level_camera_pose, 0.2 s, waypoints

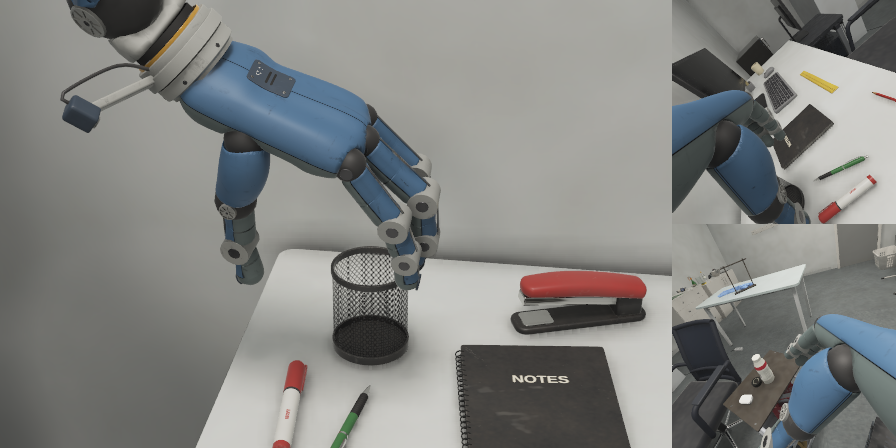R -316 469 379, 73 67 -11, -20 5 -98, 154, tips 26 -17 196, 37 167 199, 7 168 200, -22 168 194. L -18 541 906, 16 98 11, -97 13 22, 130, tips 26 3 198, 37 -153 199, 7 -153 199, -22 -154 194. Camera 696, -1 48 88, 100 2 0
R421617345573567489480505402154t500500500i500500500m500500500r500500500 L495635476516598511403513522130t500500500i500500500m500500500r500500500

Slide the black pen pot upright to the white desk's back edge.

L495643476518595525406509533130
